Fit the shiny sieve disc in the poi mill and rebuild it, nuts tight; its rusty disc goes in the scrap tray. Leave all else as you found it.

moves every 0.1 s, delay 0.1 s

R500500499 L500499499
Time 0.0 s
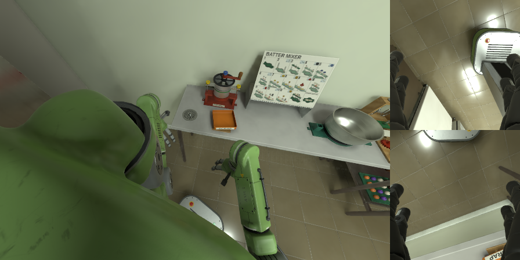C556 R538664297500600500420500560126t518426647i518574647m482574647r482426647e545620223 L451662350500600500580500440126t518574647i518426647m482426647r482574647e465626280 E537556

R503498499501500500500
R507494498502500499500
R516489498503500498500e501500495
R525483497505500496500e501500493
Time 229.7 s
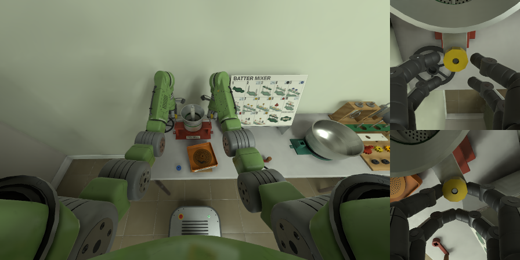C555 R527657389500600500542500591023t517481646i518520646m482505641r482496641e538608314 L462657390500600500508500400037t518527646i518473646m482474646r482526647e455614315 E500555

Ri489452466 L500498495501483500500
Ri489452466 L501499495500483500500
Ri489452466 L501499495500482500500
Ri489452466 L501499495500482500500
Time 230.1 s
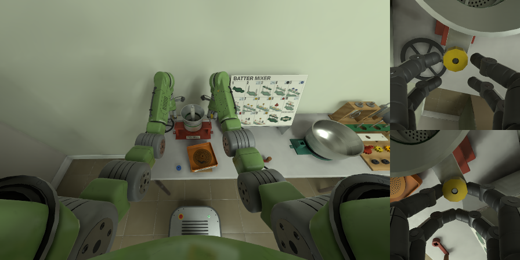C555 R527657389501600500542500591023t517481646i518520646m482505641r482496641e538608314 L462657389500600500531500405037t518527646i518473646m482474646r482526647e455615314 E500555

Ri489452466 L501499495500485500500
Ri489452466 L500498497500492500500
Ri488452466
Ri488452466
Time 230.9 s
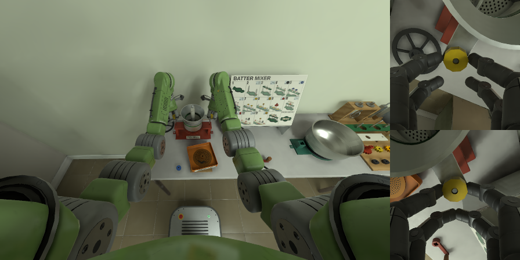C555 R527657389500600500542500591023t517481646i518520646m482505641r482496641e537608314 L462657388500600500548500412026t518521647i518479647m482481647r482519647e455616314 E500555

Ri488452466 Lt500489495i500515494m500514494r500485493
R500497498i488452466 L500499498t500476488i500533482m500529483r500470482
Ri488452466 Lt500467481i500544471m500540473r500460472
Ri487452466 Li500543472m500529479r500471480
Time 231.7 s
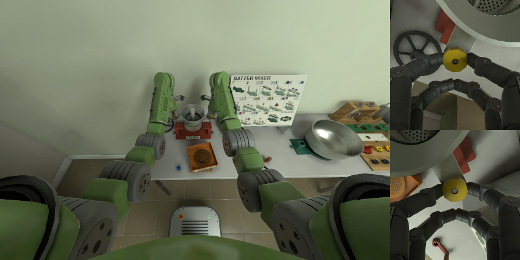C555 R527657389501600500542500591023t517481646i518520646m482505641r482496641e537608314 L462657389500600500536500407022t520519645i518481645m482494641r482504640e455616314 E500555

Ri487452466 L500497500500514500500
Ri487452466 L500498500500514500500
Ri487452466 L500498500500512500500
Rt504534481i487452466
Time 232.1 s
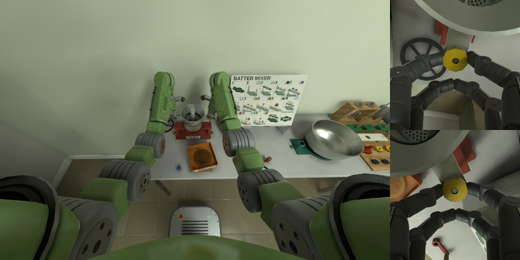C555 R527657389501600500542500591023t517481646i518520646m482505641r482496641e538608314 L461657389499600499521500402022t521519645i518481645m482494641r482504640e455615315 E500555

Ri487452466
Ri486452466
Ri486452466
Ri486452466 Lt497467482i501545471m500531479r500471479
Ri486452466 Li502545471
Ri486452466 L501497498501502499500i502545471
Ri486452466 L500497499501507499500i502545471
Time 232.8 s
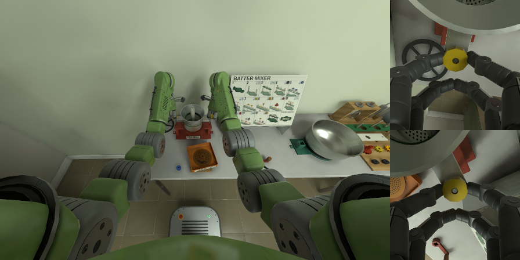C555 R527657389501600500542500591023t517481646i518520646m482505641r482496641e537608314 L461657389499600500519500402022t521519645i518481645m482494641r482504640e455615315 E500555

Ri486452466 L500498500500512500500t497467482i502545471
Ri486452466 L501497500500515500500i502545471
Ri486452465 L501497500500515500500i503545471
Ri486452466 L500498500500510500500i503545471
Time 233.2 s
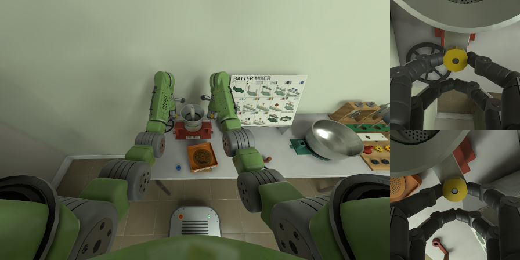C555 R527657389501600500542500591023t517481646i518520646m482505641r482496641e537608314 L461657390500600500502500400022t520519645i518481645m482495641r482504640e455614315 E500555

Ri486452466 Li503545471
Ri486452465 Li503545471
Ri486452465 Li503545471
Ri485452465 Li503545471
Ri485452465 Li503545471
Ri485452465 Li504545471
Ri485452465 L500498499500506500500i504545471
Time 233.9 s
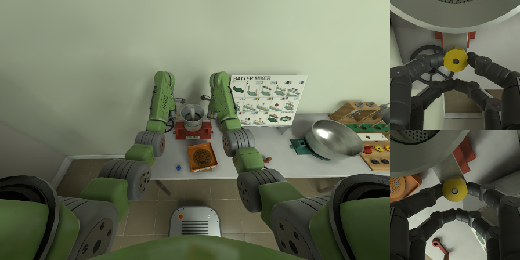C555 R527657389501600500542500591023t517481646i518520646m482505641r482496641e537608314 L461657390500600500499500400022t520519645i518481645m482495641r482504640e455614315 E500555

Ri485452465 L500498500500512500500i504545471
Ri485452465 L500498500501515499500i504545471
Ri485452465 L500498500501516499500i504545471
Ri485452465 L500498500500513500500i504545470
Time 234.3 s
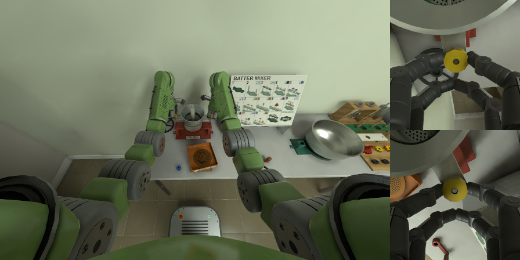C555 R526657389500600500542500591023t517481646i518520646m482505641r482496641e537608314 L462657391501600500482500402021t520519645i518482645m482495641r482504640e455613316 E500555

Ri485452465 L497497499500507501500i505544471
Ri485452465 Li505543471
Ri485452465 L495498499i505543471
Ri485452465 Li505543471
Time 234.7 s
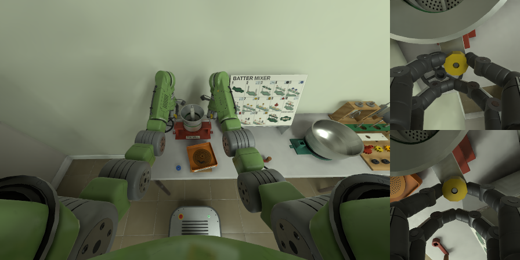C555 R526657389500600500542500591023t517481646i518520646m482505641r482496641e537608314 L462657391500600500477500403019t519518645i518483645m482495641r482504640e455613316 E500555

Ri485452465 Li505543471
Ri485452465 Li505543471
Ri484452465 Li505543471
Ri484452465 Li505543471
Ri484452465 Li505543471
Ri484452465 Li505543471
Ri484452465 Li505543471
Ri484452465 Li506543471
Ri484452465 Li506543471
Ri484452465 Li506543471
Ri484452465 Li506543471
Ri484452465 Li506543471
Ri484452465 Li506543471
Ri484452465 Li506543471
Ri484452465 Li506543471
Ri484452465 Li506543471
Ri484452465 Li506543471
Ri484452465 Li506543471
Ri484452465 Li507543471
Ri484452465 Li507543471
Ri484452465 Li507543471
Ri484452465 Li507543471
Ri484452465 Li507543471
Ri484452465 Li507543471
Ri484452465 Li507543471
Ri484452465 Li507543471
Ri484452465 Li507543471
Ri484452465 Li507543471
Ri483452465 Li507543471
Ri483452465 Li507543471
Ri483452465 Li508543471
Ri483452465 Li508543471
Ri483452465 Li508543471
Ri483452465 Li508543471
Ri483452465 Li508543471
Ri483452465 Li508543471
Ri483452465 Li508543471
Ri483452465 Li508543471
Ri483452465 Li508543471
Ri483452465 Li508543471
Ri483452465 Li508543471
Ri483452465 Li509543471
Ri483452465 Li509543471
Ri483452465 Li509543471
Ri483452465 Lt498467482i509543471
Ri483452465 Li509543471
Ri483452465 Li509543471
Ri483452465 Li509543471
Ri483452465 Li509543471
Ri483452465 Li509543471
Ri483452465 Li509543471
Ri483452465 Li509543471
Ri483452465 Li509543471
Ri483452465 Li510543471
Ri483452465 Li510543471
Ri483452465 Li510543471
Ri483452465 Li510543471
Ri483452465 Li510543471
Ri483452465 Li510543471
Ri483452465 Li510543471
Ri483452465 Li510543471
Ri483452465 Li510543471
Ri483452465 Li510543471
Ri483452465 Li510543471
Ri483452465 Li510543471
Ri483452465 Li510543471
Ri483452465 Li511543471
Ri483452465 Li511543471
Ri483452465 Li511543471
Ri483452465 Li511543471
Ri483452465 Li511543471
Ri483452465 Li511543471
Ri483452465 Lt497467482i511543470
Ri483452465 Li511543470
Ri483452465 Li511543471
Ri483452465 Li511543471
Ri483452465 Li511543471
Ri483452465 Li511543471
Ri483452465 Lt499468482i511543471
Ri483452465 Li511543471
Ri483452465 Li511543471
Ri483452465 Li511543471
Ri483452465 Li511543471
Ri483452465 Li511543471
Ri483452465 Li511543471
Ri483452465 Li511543471
Ri483452465 L498499498500500500500i511543471
Ri483452465 Li511543471
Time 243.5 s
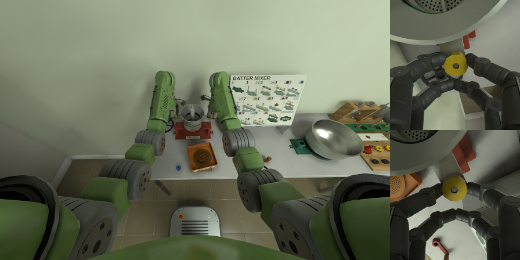C555 R526657390500600500542500591023t518481646i518520646m482505641r482496641e537608314 L463657391500600500477500403019t518518645i518483645m482495641r482504640e455613316 E500555

Ri483452465 Li511542471
Ri483452465 Li511542471
Ri483452465 L499499498500500500500i511542471
Ri483452465 Li511542471
Rr500529479 Lt499467482i500542472m500530478
Rm500471479r500528479 Lm500529478r500472479
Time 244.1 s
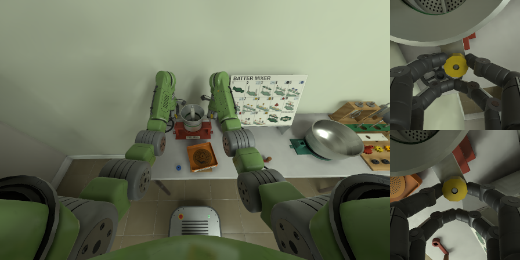C555 R527657390501600500542500591023t518481646i518520646m482505640r482496640e537608314 L464657391501600499477500403018t517518645i518484645m482495640r482504639e455613316 E500555

Rm500472479r500527479 Lr500473479
Rm500473479 L499499498m500528478
Rr500526479 Lm500527479r500474479
Rm500474480r500525480 Lm500526479r500475480
Rm500475480r500524480 Lm500525479r500476480
Rt502522491i500463480m500487490r500513490 Lt500479491i500529485m500514490r500487490
Rt500504498i500494498m500503499r500498499 Lt500496499i500505499m500498500r500503500
Rt500499500i500501500m500507501r500493501 Lt500501500i500499500m500493502r500507502
Rt501499500m500508502r500492502 Lt500501500i500499500m500492502r500508502
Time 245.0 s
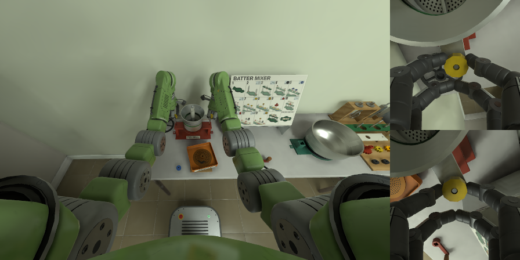C555 R527657390500600500543500590027t516478647i518522647m482509639r482492639e537608314 L464657391501600500477500403022t518521646i518482645m482491640r482508639e456613316 E500555

Rt501499500i500502500m500507502r500493502 Lt500501499i500499499m500493501r500507501
Rt501499499 Lt500502500i500498500r500504501
R500499498t501493499i500507499m500511503r500488503 Lt500508500i500492500m500488503r500512503
R500499498500501500500t501490500i500508500m500515505r500484505 L500499498t500511501i500488501m500485505r500515505
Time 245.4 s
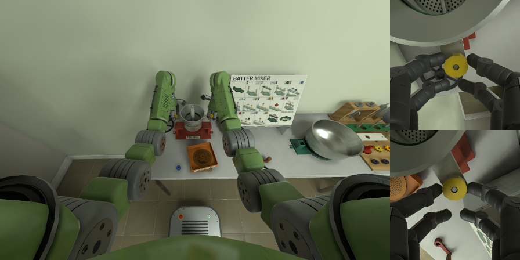C555 R527657390500600500545500590035t518474646i518525646m482518642r482483642e537608314 L463657391501600499477500403031t518525646i518478645m482482642r482517642e455613316 E500555

Rt501492500i500506500m500515505r500485505 Lt501508501i500491501m500485505r500515505
Rt500498500r500490503 Lt501502500i500495501r500510503
R500497498t500501500r500495502 L499496498t501499500r500506502
R500492498m500502501 L495491499t500499500r500503501
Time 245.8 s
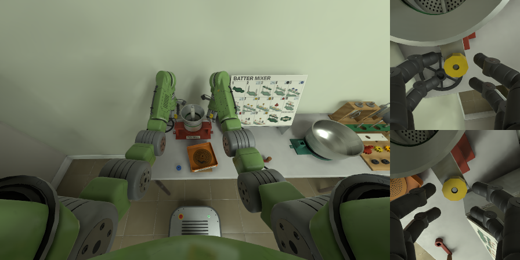C555 R526656389500600500545500589044t518470646i518530647m482530646r482470646e537608314 L463656391501600499477500403043t519530646i518471646m482470646r482530646e455612316 E500555

R501487497t500503500i500498500m500499501r500501501 L494486499501501501500t500505501i500494501m500494501r500507501
R504483495500499500500t500505499i500491498m500493499r500508498 L495482499502502501500t500506500i500494500
R509485491501498500500t500500501i500499500m500500501r500501500 L495484499502504501500t500505500
R517495484501497500500t500504500i500494499m500494499r500506499 L491490501504508501500m500498500r500502500
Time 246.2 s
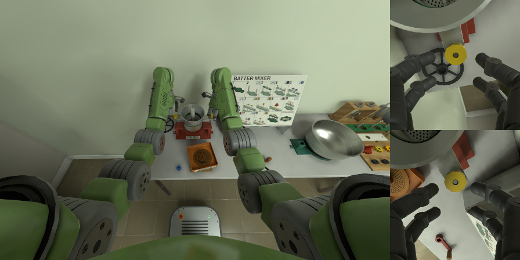C555 R529650387500600501543499590037t518472646i518525646m482527646r482473646e539606312 L461650392499600502472502404054t518535647i518465646m482465647r482536647e455611317 E500555

R525505477500495501500t500500501i500503501m500501501r500499501 L487498502506511502500i500499500r500500499
R532512471500493501500i500502501 L483504504507513503500r500499500
R536517468500493500500m500501500 L482508505508515503500
R537520467500493500500 L482512505508515504500
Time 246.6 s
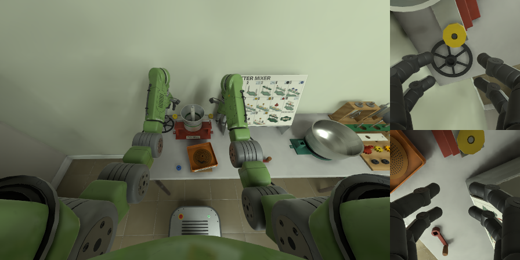C555 R543656375499600502534499594038t518473647i518527647m482527647r482473646e545614301 L453653395497599514453511413055t518535647i518465646m482464647r482535647e452616314 E500555

R536521467500492500500 L482514505508515505500
R536522467500492500500 L483515505508515505500
R536522468500493500500 L485517504508515506500
R535523468500493499500 L487518504509515507500
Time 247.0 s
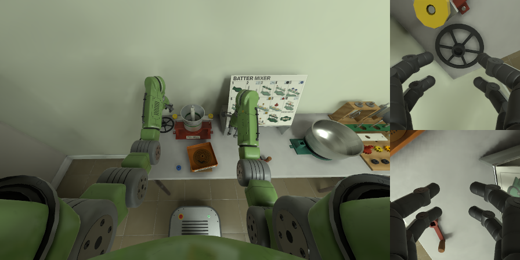C555 R558665363498600503524498597038t518473647i518527647m482527646r482473647e551623287 L446659398494597524435515425055t518535647i518465646m482464647r482535647e449622309 E500555

R535523468499492499500 L488519504508514507500
R535523468499492499500e507509477 L489520504508514507500
R536522469499493499500e506507477 L490520504508514508500
R536522469499492499500 L492521503508514509500
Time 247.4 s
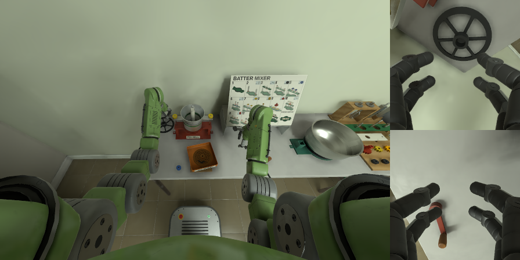C555 R573675350498600502513498599038t518473647i518527647m482527646r482473647e554628275 L441668401490592537419514443055t518535647i518465646m482464647r482535647e448629302 E500555

R535520470499493499500 L494522502507514509500
R531517474499494499500 L496522502507513510500
R525514479499495498500 L498522502507512510500
R517509486499496499500 L499520502506511509500
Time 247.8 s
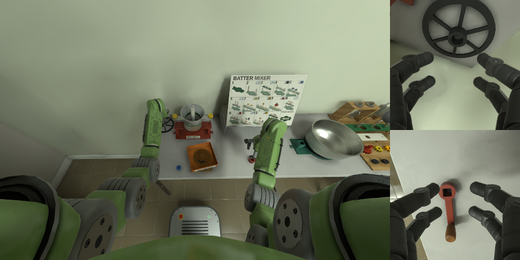C555 R587683339499600501503499600038t518473647i518527647m482527646r482473647e556631268 L439678403486586549408506462055t518535647i518465646m482464647r482535647e448635296 E500555

R509504492 L499515501505508507500
R503501496 L499510500504505505500
R500500498500500499500 L499505500503503503500
hold
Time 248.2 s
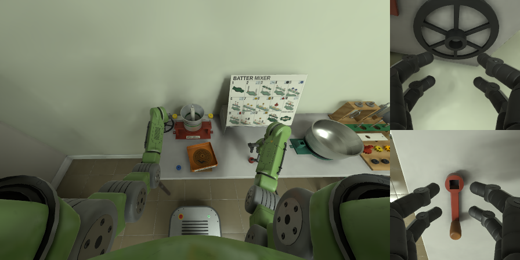C555 R589684337500600500501500600038t518473647i518527647m482527646r482473647e556631267 L439683404484582555404500471055t518535647i518465646m482464647r482535647e449637292 E500555

hold
L500499498500500500500
hold
L499499499
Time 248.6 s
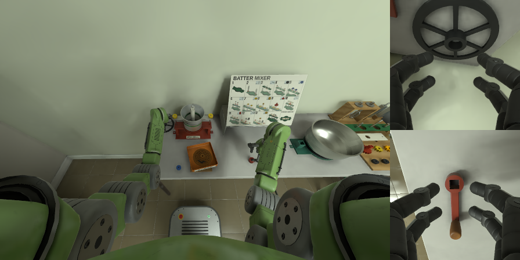C555 R589684337500600500501500600038t518473647i518527647m482527646r482473647e556631267 L439683404484582555404500471055t518535647i518465646m482464647r482535647e449637292 E500555

hold
R500500500 L498499500
R499501500
hold
hold
